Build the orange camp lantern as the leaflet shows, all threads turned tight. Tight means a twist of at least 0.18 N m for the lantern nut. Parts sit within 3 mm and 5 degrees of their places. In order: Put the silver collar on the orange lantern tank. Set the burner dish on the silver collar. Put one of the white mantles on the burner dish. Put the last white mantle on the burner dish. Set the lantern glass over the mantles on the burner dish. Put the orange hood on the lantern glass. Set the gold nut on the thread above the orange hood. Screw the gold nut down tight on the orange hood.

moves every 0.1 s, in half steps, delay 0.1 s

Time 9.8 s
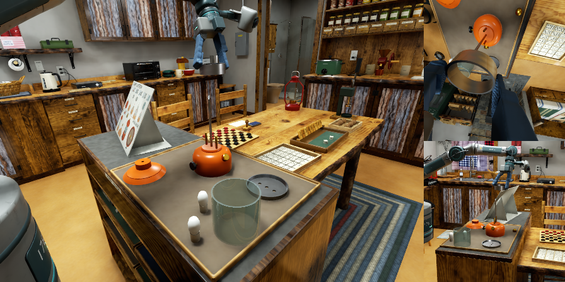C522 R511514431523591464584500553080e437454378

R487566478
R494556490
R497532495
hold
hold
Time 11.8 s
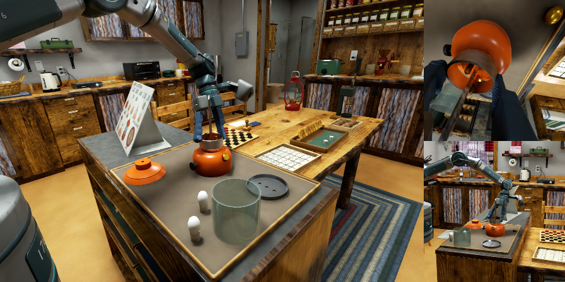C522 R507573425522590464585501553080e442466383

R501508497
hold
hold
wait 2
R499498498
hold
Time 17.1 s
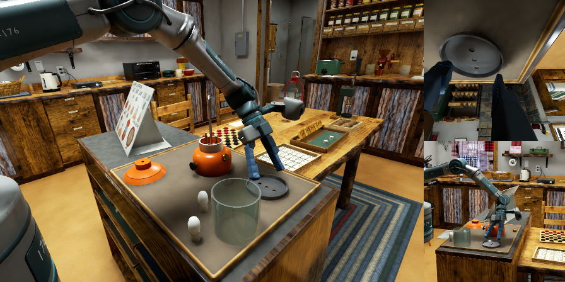C522 R548585391540581456587482546073e461477371

R497534499
R497528499500500500504
R499514498
R499504498500500500505
R502502499
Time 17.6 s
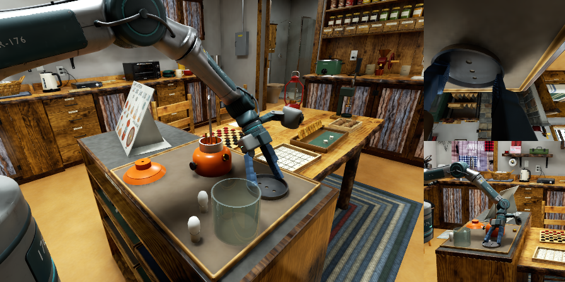C522 R548593391539581456587483546077e462483372

R502502499502500499506
hold
hold
hold
hold
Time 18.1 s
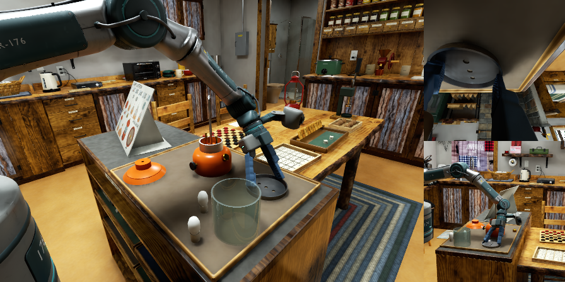C522 R548593391539581456587483546083e462483372

hold
R497498499
R497486499
R497470499
R498460497
R498464497
R499476498
hold
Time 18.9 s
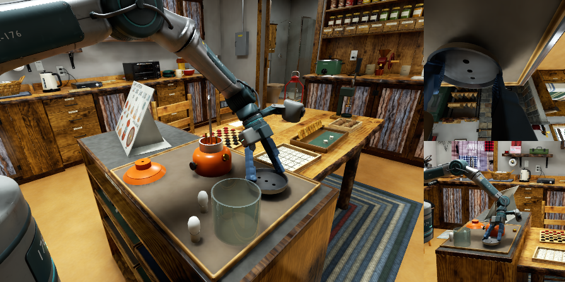C522 R548587391540581456587482546083e461478371

hold
hold
R495476499
R494452501
R486424508
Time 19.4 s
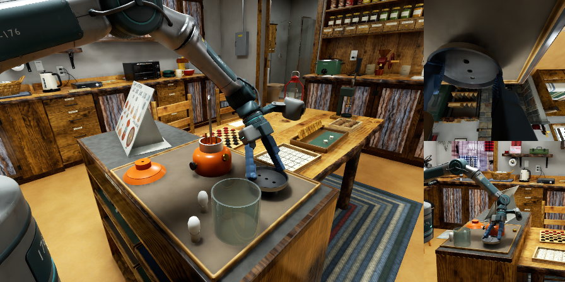C522 R548585391539581456587482546083e461477371

R479408515
R470396523498498501500
R464394529
R458394535
R455396538500500500500
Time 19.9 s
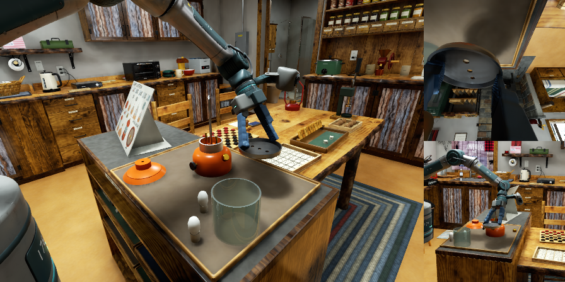C522 R542560397540581456587482547083e453461370

R452400541500498500500
R449402543
R445404545
R443408548
R439414551
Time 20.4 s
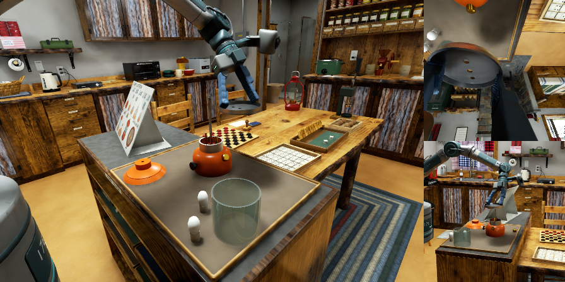C522 R530534409541581457586482548083e441449371

R436424553500498500500
R436442553
R438466549
R453506538
R470540523
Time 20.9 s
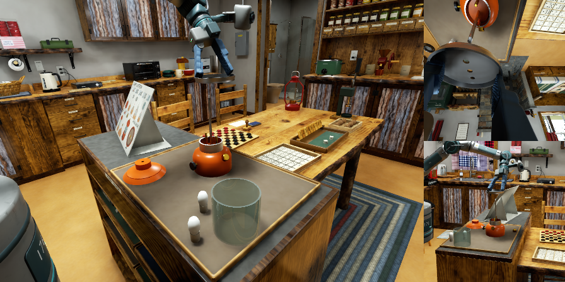C522 R513517424541580457585482549083e431445375

R487550510
R497540499
R499520494
R499504494
hold
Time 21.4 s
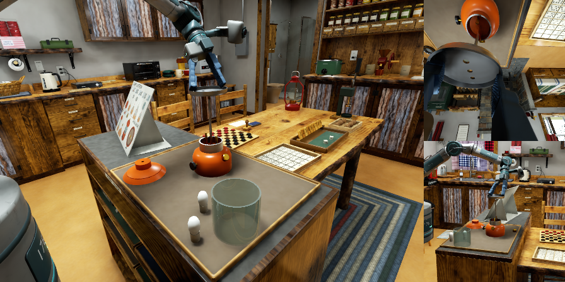C522 R509527427541580457586482549083e431448378

hold
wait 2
R500496496
R501496495
hold
hold
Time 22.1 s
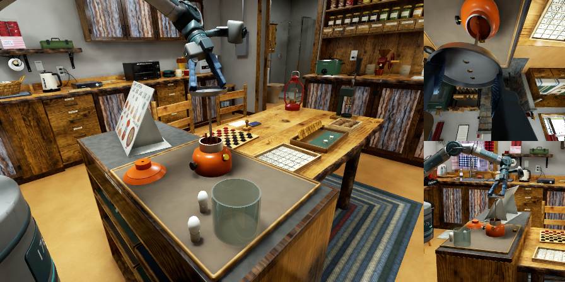C522 R509527427541580457586482549083e431448378

hold
R498504497
R498510497501498502500
R498514497
R499514494500500500500
R500520496
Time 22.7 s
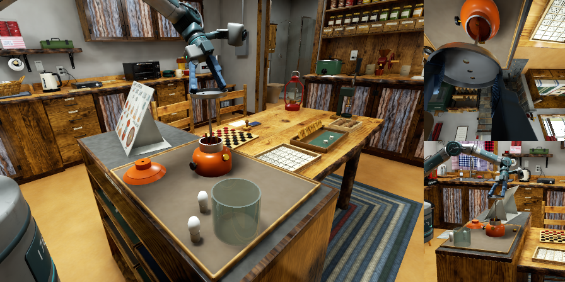C522 R509529427541581458585483549083e431448378

R499526498
R499546498
R498566497
R500578496
R500576496
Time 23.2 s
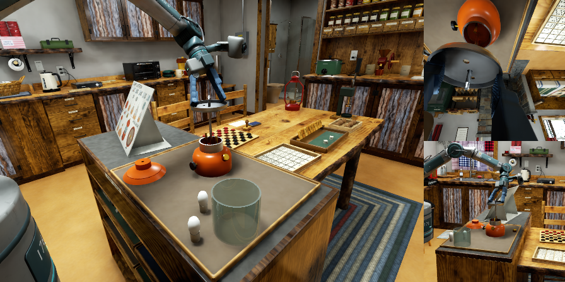C522 R509541427541581457585483549083e432452381

R500572496
R498566497
R498548497
R498530497
R499520498
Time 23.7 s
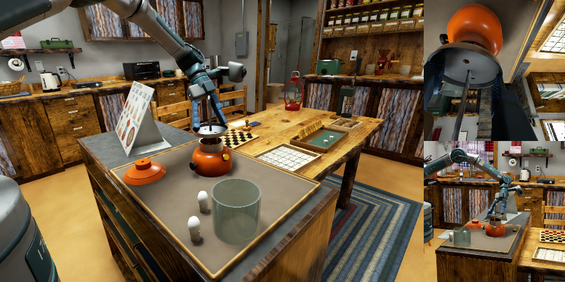C522 R509560427541581457585483549083e435461385

R498522497
R500522496
R501518497
hold
R498500497
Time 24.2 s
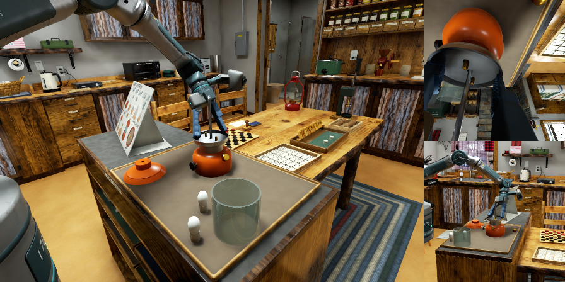C522 R509566427541581457585483549083e436464386

hold
hold
R501498497500500500490
hold
hold
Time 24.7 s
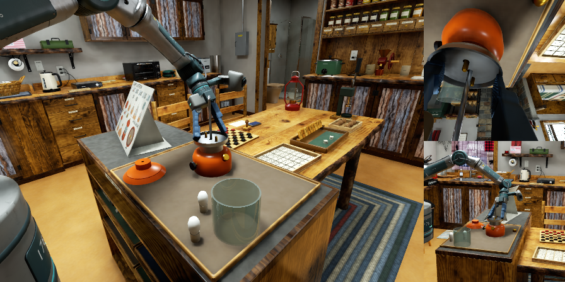C522 R509567427541581457585483549082e436464386

hold
R501498497
R498486497
R497468495
R496436493
